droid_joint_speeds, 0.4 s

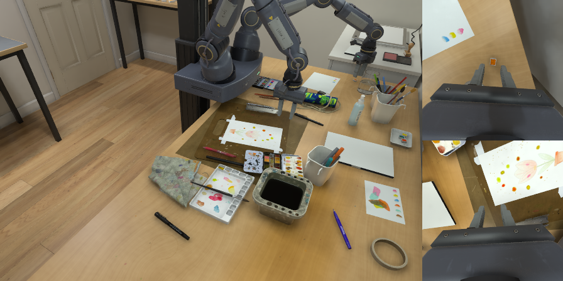R joints 2 31 -4 114 -31 38 -70, 417 -242 839, 0 0 -100, -100 0 0, 36. L joints 17 63 -11 47 -10 64 -49, 616 419 785, -1 0 -100, 53 85 -1, 36. Torso joints 487. Base. Camera 610 -1171 1438, -38 67 -63, 87 50 1

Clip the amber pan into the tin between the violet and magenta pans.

[0.00, 0.00, 0.00, 0.00, 0.00, 0.00, 0.00, 0.67, 0.01, 0.01, 0.00, 0.04, -0.01, -0.08, -0.02, 0.67, 0.000, 0.000, 0.000, 0.000]
